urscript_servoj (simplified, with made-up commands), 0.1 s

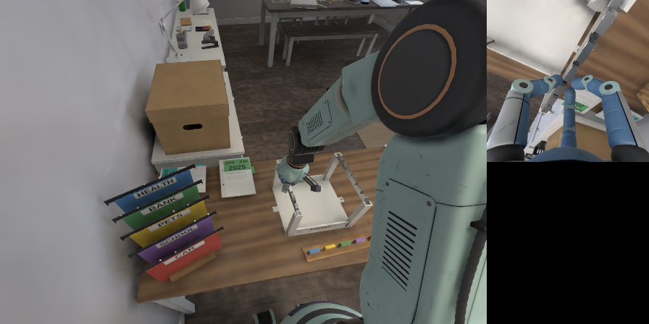R joints 2 20 123 -2 23 -88, 426 -20 930, 14 -2 -99, 5 100 -1, 13, tips 0 -17 145, 10 9 143, -9 9 143. Torso joints 291. Base. Camera 48 197 1538, 63 -10 -77, -16 -99 0
servoj([0.0350, 0.3448, 2.1385, -0.0323, 0.3997, -1.5304])
rq_move(232)
set_thumb([0.000, -0.017, 0.145])
set_index([0.010, 0.009, 0.143])
set_middle([-0.009, 0.009, 0.143])
set_torso([0.291])
set_base([0.000, 0.000, 0.0000])

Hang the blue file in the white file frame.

servoj([-0.0370, 0.2933, 2.1208, -0.0708, 0.4809, -1.4015])
rq_move(204)
set_thumb([0.000, -0.023, 0.146])
set_index([0.019, 0.012, 0.146])
set_middle([-0.019, 0.012, 0.146])
set_base([0.000, 0.000, 0.0001])
